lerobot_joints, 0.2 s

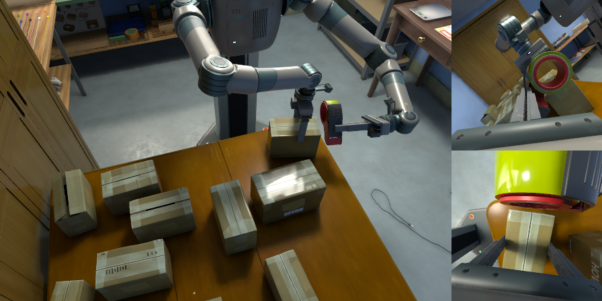R joints 93 3 -106 102 -91 75 -156, 490 92 120, 0 -1 -100, 96 -27 0, 103. L joints 46 45 -53 72 -28 83 -128, 590 194 192, -20 -98 0, -83 17 -52, 3. Torso joints 705. Base. Camera 1297 -395 1085, -63 14 -77, 27 96 -4
{"right_j1.pos": 92.9, "right_j2.pos": 3.3, "right_j3.pos": -105.6, "right_j4.pos": 102.0, "right_j5.pos": -90.6, "right_j6.pos": 74.8, "right_j7.pos": -156.1, "right_grip.pos": 80, "left_j1.pos": 45.5, "left_j2.pos": 45.2, "left_j3.pos": -52.6, "left_j4.pos": 72.4, "left_j5.pos": -28.4, "left_j6.pos": 82.6, "left_j7.pos": -128.3, "left_grip.pos": 3, "t1.pos": 704.8, "forward.pos": 0.0, "left.pos": 0.0, "turn_left.pos": 0.0}

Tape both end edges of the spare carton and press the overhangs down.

{"right_j1.pos": 92.7, "right_j2.pos": 3.6, "right_j3.pos": -105.5, "right_j4.pos": 102.0, "right_j5.pos": -90.5, "right_j6.pos": 74.5, "right_j7.pos": -154.9, "right_grip.pos": 78, "left_j1.pos": 48.5, "left_j2.pos": 45.1, "left_j3.pos": -52.3, "left_j4.pos": 66.4, "left_j5.pos": -27.9, "left_j6.pos": 90.1, "left_j7.pos": -128.0, "left_grip.pos": 0, "t1.pos": 705.0, "forward.pos": 0.0, "left.pos": 0.0, "turn_left.pos": 0.0}
